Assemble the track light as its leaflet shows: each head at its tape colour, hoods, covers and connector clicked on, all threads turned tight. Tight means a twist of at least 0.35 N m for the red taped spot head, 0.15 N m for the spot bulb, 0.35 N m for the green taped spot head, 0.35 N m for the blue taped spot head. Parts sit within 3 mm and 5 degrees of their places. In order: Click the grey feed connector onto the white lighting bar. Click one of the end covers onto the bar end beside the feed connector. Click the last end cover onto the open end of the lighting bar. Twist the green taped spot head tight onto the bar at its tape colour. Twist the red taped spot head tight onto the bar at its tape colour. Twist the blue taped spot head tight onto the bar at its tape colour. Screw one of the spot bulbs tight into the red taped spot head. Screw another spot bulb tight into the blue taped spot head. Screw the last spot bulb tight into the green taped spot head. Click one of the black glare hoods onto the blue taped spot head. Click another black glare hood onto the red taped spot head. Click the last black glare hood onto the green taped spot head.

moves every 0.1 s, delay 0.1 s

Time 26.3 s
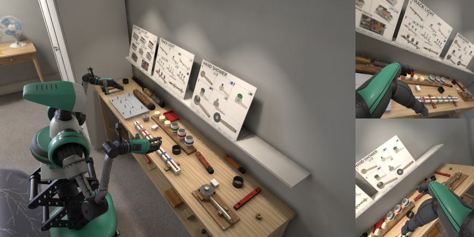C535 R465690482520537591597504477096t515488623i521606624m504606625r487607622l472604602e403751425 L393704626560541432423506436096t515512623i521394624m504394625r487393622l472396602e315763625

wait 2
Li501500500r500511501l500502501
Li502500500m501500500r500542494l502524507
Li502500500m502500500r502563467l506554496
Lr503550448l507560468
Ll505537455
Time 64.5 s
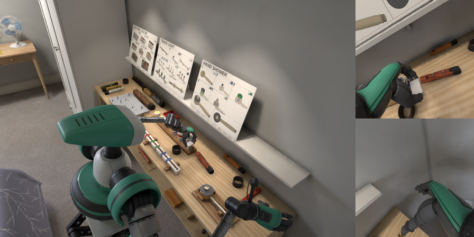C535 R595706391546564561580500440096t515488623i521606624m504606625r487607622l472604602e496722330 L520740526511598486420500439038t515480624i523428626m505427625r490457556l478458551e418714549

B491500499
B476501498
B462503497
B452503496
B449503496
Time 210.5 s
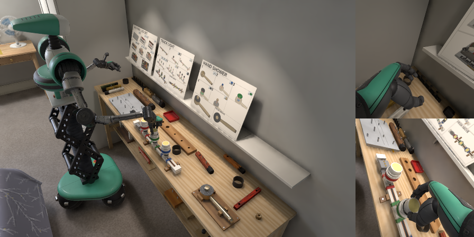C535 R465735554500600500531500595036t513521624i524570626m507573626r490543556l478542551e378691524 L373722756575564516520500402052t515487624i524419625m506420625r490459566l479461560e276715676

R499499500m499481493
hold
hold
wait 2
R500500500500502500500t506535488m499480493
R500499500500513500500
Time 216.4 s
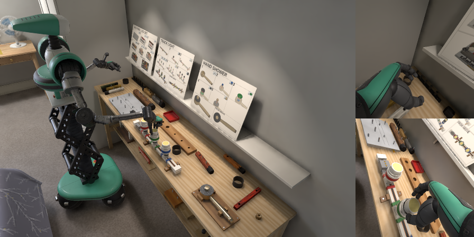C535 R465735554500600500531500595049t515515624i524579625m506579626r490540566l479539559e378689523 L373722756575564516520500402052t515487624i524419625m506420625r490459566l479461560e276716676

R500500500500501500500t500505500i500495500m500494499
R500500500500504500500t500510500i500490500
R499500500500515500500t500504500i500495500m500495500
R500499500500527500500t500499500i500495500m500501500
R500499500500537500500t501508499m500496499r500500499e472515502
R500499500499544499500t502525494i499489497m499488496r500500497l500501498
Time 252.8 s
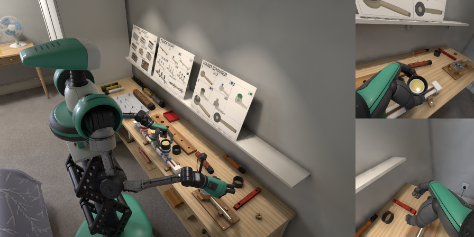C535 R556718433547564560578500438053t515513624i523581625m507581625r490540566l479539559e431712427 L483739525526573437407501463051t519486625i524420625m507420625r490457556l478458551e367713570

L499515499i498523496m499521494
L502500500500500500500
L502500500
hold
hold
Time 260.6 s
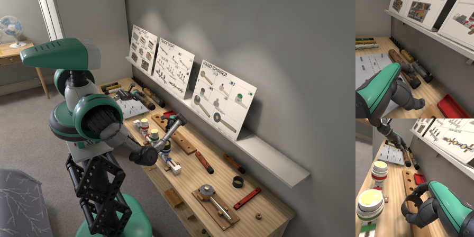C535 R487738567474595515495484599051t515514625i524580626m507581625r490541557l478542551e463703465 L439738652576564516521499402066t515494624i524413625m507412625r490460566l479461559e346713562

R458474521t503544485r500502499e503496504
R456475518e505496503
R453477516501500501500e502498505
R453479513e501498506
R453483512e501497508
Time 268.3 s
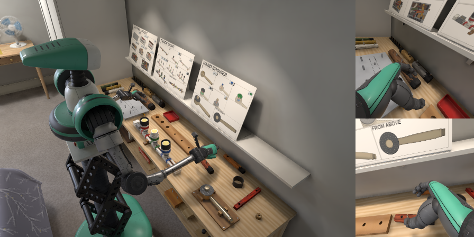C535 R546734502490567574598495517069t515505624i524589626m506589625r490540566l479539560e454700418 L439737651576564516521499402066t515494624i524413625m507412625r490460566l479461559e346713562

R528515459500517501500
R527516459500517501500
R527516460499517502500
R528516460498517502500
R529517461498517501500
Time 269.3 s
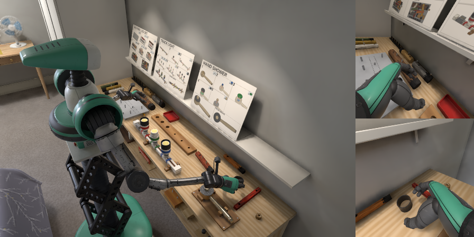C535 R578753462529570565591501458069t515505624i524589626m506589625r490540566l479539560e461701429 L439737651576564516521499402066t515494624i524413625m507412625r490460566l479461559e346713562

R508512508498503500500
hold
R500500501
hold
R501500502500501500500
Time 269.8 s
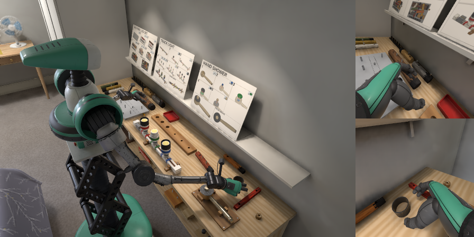C535 R581758464532571563589501454069t515505624i524589626m506589625r490540566l479539560e463701434 L439737651576564516521499402066t515494624i524413625m507412625r490460566l479461559e346713562

R503501509498504501500
R506502516497508502500
R508505519496511502500
R509510518495511502500
R508512516496507501500
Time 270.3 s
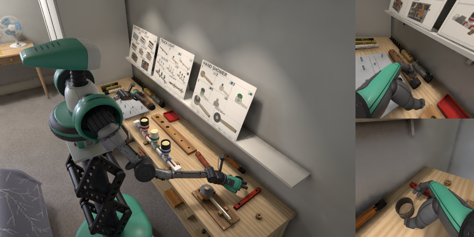C535 R584760470537575555582501443069t515505624i524589626m506589625r490540566l479539560e465703448 L439737651576564516521499402066t515494624i524413625m507412625r490460566l479461559e346713562

R507513513498504501500
R506512509
R505509507
hold
hold
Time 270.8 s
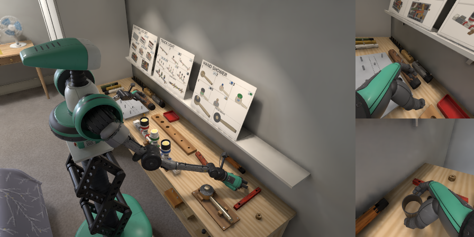C535 R587766475539576551579501439069t515505624i524589626m506589625r490540566l479539560e471698456 L439737651576564516521499402066t515494624i524413625m507412625r490460566l479461559e346713562

hold
R500500500
R500500500t500503500i500498500m500497500
Rt500508500i500492500m500492500
Rt500512500i500489500m500488500
Rt500511500i500489500m500488500
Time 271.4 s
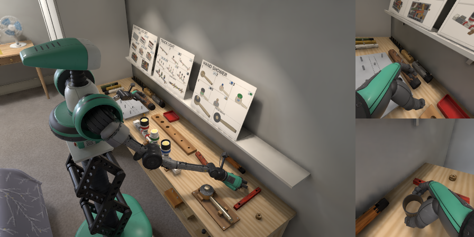C535 R587766475539577551579501439055t515511624i524581626m506582626r490540566l479539560e471698456 L439737651576564516521499402066t515494624i524413625m507412625r490460566l479461559e346713562

Rt499500500i500500499m500499500
Rt501517498i499495499m500494498r500500498l500500499
Rt502534493i498487498m500486496r500500497l500500497
Rt504544486i498480496m500479493l501500497
R499498501t503542487i498479496r500500497
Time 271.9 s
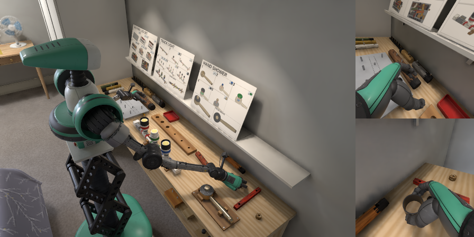C535 R587766475539577551579501439051t515514624i523580625m506581625r490540564l479539557e471698456 L439737651576564516521499402066t515494624i524413625m507412625r490460566l479461559e346713562

R492491505500499500500t504544486i498476495m500475492r500500497l501501498
R484484512l500500498
R474480521500497500500r500500497l500500498e466524494
R468479528500496499500t504544485l500500498e467521491
R465481534500495499500r500501497l500501498e469517490
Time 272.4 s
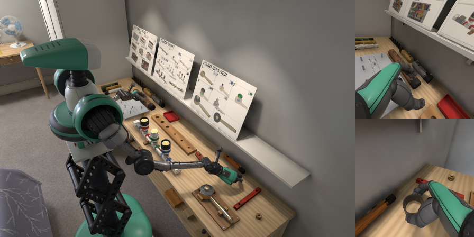C535 R577758484537577552581500442051t515514625i524579625m507580625r490540560l479540554e457708453 L439737651576564516521499402066t515494624i524413625m507412625r490460566l479461559e346713562

R465482535501494500500e475512488
R465483536501493501500r499501498l500501498e479509487
R465482536501492500500e481508491
R464482536501491500500e483506491
R463483535500490500500r500501499l500501499e485504491
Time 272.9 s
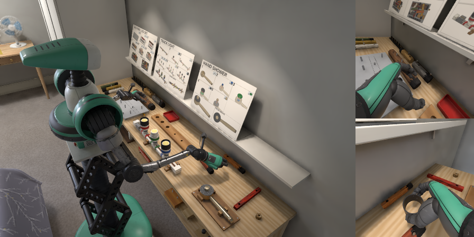C535 R558749503531576557588500452051t515514625i524579625m507580625r490541557l478541552e445713448 L439738651576564516521499402066t515494624i524413625m507412625r490460566l479461559e346713562

R462483533500489500500e486503492
R461483532500488500500e486504493
R460483531500487500500e488503492
R459484529501486501500
R458484527501486501500
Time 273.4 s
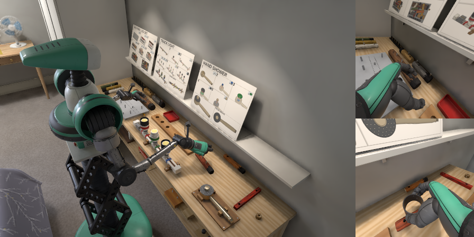C535 R536740521518577562596500473051t515514625i524579625m507580625r490542556l478542551e437715444 L439737651576564516521499402066t515494624i524413625m507412625r490460566l479461559e346713562

R457484525500485500500
R456484524500484500500
R456485522500483500500
R455485520500482500500
R454485520500481500500e503496484
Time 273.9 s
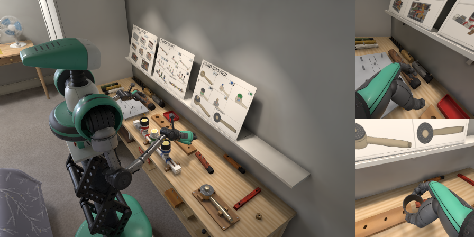C535 R511731533499577564600500502051t516514625i524579625m507580625r490542556l478542551e433715438 L439737651576564516521499402066t515494624i524413625m507412625r490460566l479461559e346713562

R455485519500481500500
R457486519500481501500
R458487519500480501500
R459488518500480500500
R460489518500480500500
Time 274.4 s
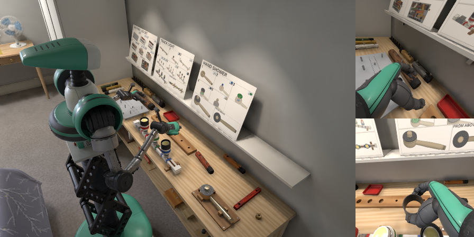C535 R486724543477577559593500536051t516514625i524579625m507580625r490542556l478542551e436713434 L439737651576564516521499402066t515494624i524413625m507412625r490460566l479461559e346713562

R462491517501481500500
R463495517501481500500
R465501516500481500500
R475512512500485500500
R487520506500490501500
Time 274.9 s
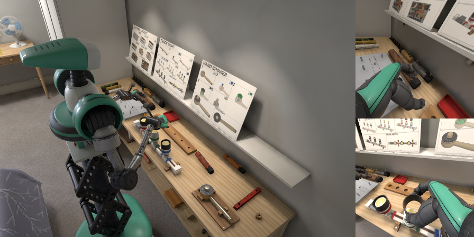C535 R467724551459577549577500564051t516514625i524579625m507580625r490542556l478542551e441712435 L439737651576564516521499402066t515494624i524413625m507412625r490460566l479461559e346713562

R496514502
R500505500500499500500
R500501500
hold
hold
R500502501
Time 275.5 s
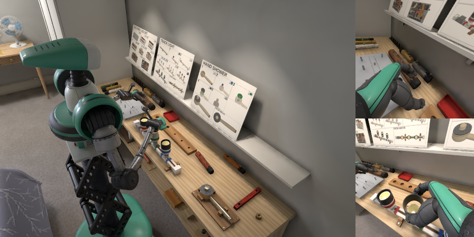C535 R466728552456577547574501567051t516514625i524579625m507580625r490542556l478542551e442712434 L439737651576564516521499402066t515494624i524413625m507412625r490460566l479461559e346713562

R499504502
R499505502
R499504501
R499504501499500499500
R499505500
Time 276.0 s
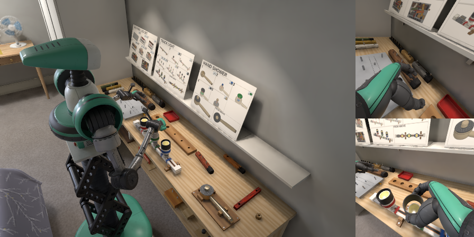C535 R465730553457577547574501567051t516514625i524579625m507580625r490542556l478542551e441712435 L439737651576564516521499402066t515494624i524413625m507412625r490460566l479461559e346713562

R500505500
R500506500
R500505500
R500505500500500499500
R500505500
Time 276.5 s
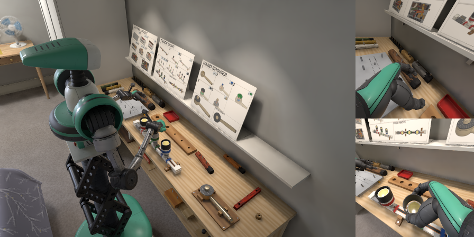C535 R465733553457578546574501567051t516514625i524579625m507580625r490542556l478542551e441712435 L439737651576564516521499402066t515494624i524413625m507412625r490460566l479461559e346713562

R500505500
R500505500499500500500
R500505500
R500505500
R500505500
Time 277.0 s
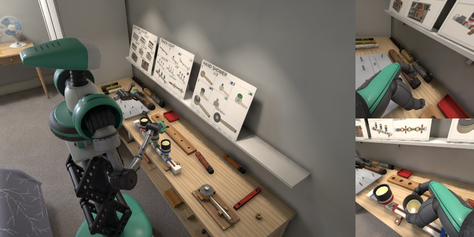C535 R465736553458578546574501567051t516514625i524579625m507580625r490542556l478542551e440712435 L439737651576564516521499402066t515494624i524413625m507412625r490460566l479461559e346713562

R500505500
R500505500
R500507500
R499506500
R499505500
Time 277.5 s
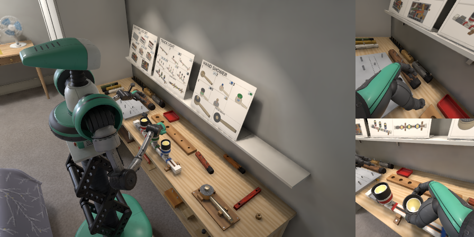C535 R466739553458578546574501567050t516514625i524579625m507580625r490542556l478542551e440712435 L439737651576564516521499402066t515494624i524413625m507412625r490460566l479461559e346713562

R499506499
R499508499
R499510500
R498512500
R498513500t502544485i498478496m498476493r500501499
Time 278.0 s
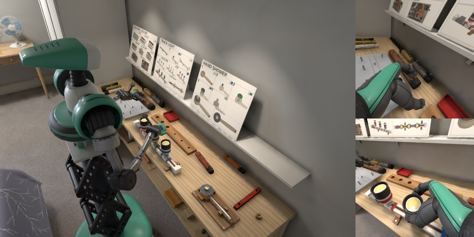C535 R466739553458578547574499567050t518514624i524579625m507580625r490542556l478542551e440712434 L439737651576563516521499402066t515494624i524413625m507412625r490460566l479461559e346713562

R498515500
R501500501500500500500
hold
Ri497477495
hold
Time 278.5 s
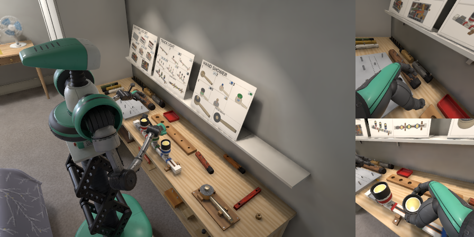C535 R466739553458578547574499568050t518514624i525579625m506579625r490543555l478542551e440712434 L439738651576564516521499402066t515494624i524413625m507412625r490460566l479461559e346713562

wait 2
Rt502543487i498479496m500479494
R500501501501500500500t500522497i499490499m500490498
R500500500t500500499i500501500m499500500
R500499500501500500500t500499500m500501500
R500497500t500499500i500501500m500501500
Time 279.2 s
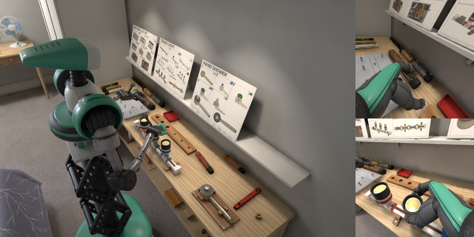C535 R466739553458577548574498568054t518512624i524580625m505580625r490543555l478542551e440712434 L439737651576564516521499402066t515494624i524413625m507412625r490460566l479461559e346713562

R503488496t500499500i500502500m500502500
R508478492t500498500i500503500m500503500
R514471489t499492500i500509500m500509500r500499502l500499501
R519468488t498489500i500513500m501513500r500498506l501498505
R524466488t498489500i499513500m501513500r500499504l500498504
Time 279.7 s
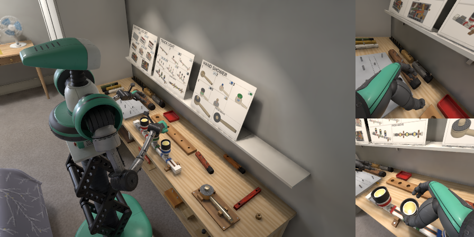C535 R470729549458577548574498567067t517505624i525587626m506588626r490542557l478541551e445710431 L439737651576563516521499402066t515494624i524413625m507412625r490460566l479461559e346713562

R526467489t498494500i499506500m501507500r500499506l501498506
R526469489m500501500r500499505
R525472490r500499505l501500504
R521477492r500500502
R517482494r500500501l500500501
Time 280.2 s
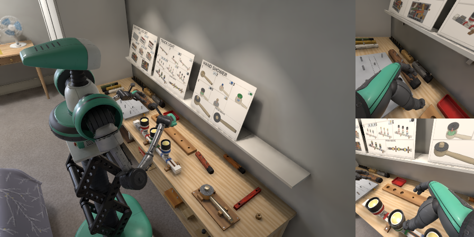C535 R484713544458577548574498567084t515497624i524596626m506596626r490540565l479539559e455705430 L439737651576564516521499402066t515494624i524413625m507412625r490460566l479461559e346713562

R510490497
hold
hold
R499500500
hold
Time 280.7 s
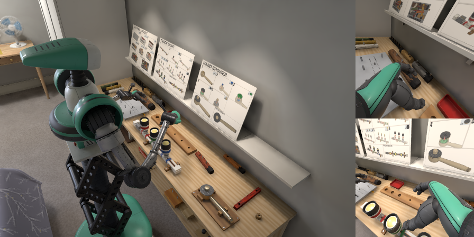C535 R487709542458577548574498568084t515497624i524596626m506596626r490540566l479539560e457704430 L439737651576564516521499402066t515494624i524413625m507412625r490460566l479461559e346713562

hold
hold
hold
hold
hold
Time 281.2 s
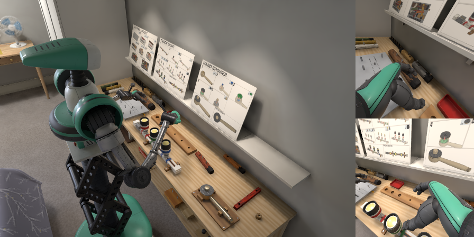C535 R487709542458577548574498567084t515497624i524596626m506596626r490540566l479539560e457704430 L439737651576564516521499402066t515494624i524413625m507412625r490460566l479461559e346713562

done
